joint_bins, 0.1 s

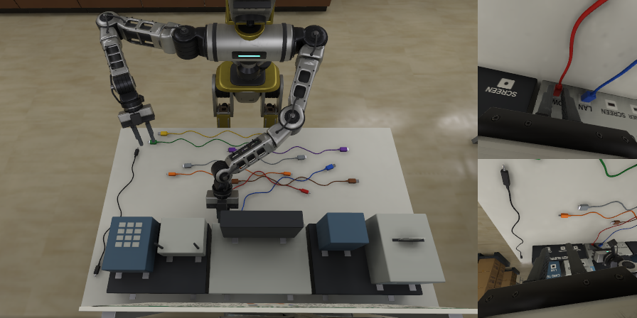R joints 90 109 -90 134 87 -54 6, 356 -367 980, 55 20 -81, -34 94 0, 33. L joints 74 -12 -94 45 45 -63 70, 611 -87 839, 58 0 -81, -1 100 0, 17. Torso joints 395. Base. Camera 861 -16 1864, -44 -2 -90, -2 100 -1

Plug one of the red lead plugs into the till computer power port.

128 128 128 128 128 128 128 76 128 128 128 128 128 128 128 56 128 128 128 128
